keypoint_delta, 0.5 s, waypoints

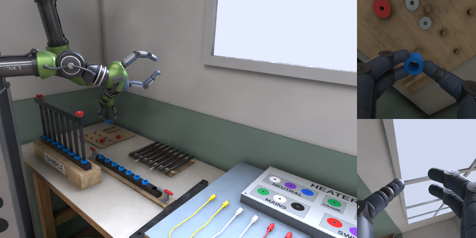R -73 118 804, 91 -25 34, -24 -97 -9, 30, tips 0 -24 146, 12 23 147, -12 23 147. L -388 524 1408, 0 100 0, -100 0 -7, 14, tips 0 15 143, 12 -17 146, -12 -16 145. Base. Camera 619, 1 34 94, 100 -3 0

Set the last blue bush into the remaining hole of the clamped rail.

R500500502t500500500i500500500m500500500 L500498501513499501485500499t500477488i500522490m500520491 B500496498
